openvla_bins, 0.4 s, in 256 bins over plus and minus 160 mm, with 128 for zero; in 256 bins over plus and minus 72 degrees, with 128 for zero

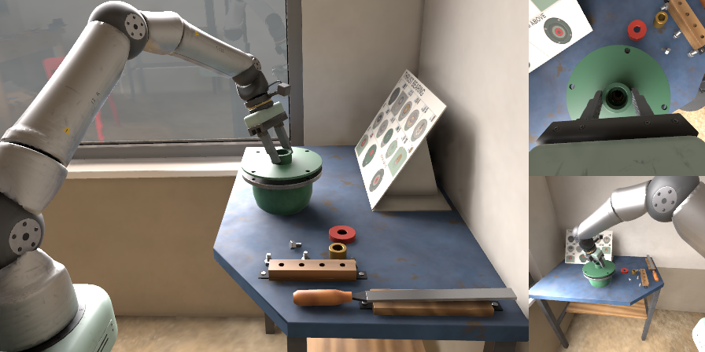R 43 -54 1111, 40 90 16, -54 37 -76, 52. Camera 553, -5 -91 -41

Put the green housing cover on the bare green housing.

129 138 132 128 128 128 96
